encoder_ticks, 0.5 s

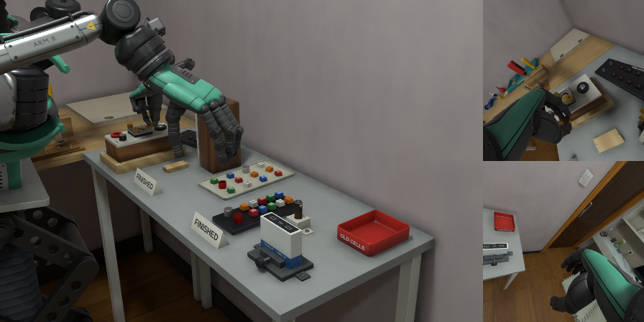R joints 83 138 -54 139 90 -74 48, 261 -479 344, 1 -1 -100, 77 -63 2, 60, tips 15 9 124, 21 84 125, 4 84 125, -12 85 122, -27 87 109. L joints 109 48 -117 111 79 -107 159, 433 275 147, 1 1 -100, 16 -99 -1, 8, tips 15 -34 124, 24 -57 125, 6 -57 125, -10 -42 56, -22 -42 51. Torso joints 265. Base. Camera -43 -1186 645, 43 82 -39, 88 -47 -3
2998,3614,1437,3633,3069,1203,2590,60,15,9,124,21,84,125,4,84,125,-12,85,122,-27,87,109,3293,2598,722,3307,2949,834,3858,8,15,-34,124,24,-57,125,6,-57,125,-10,-42,56,-22,-42,51,265,0,0,2048

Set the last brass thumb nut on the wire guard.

2999,3614,1442,3629,3074,1200,2586,60,15,9,124,21,85,126,4,85,125,-12,85,122,-27,87,109,3297,2707,697,3183,2970,822,3873,0,17,-47,120,23,-49,123,6,-51,122,-11,-42,56,-22,-42,51,262,0,0,2048
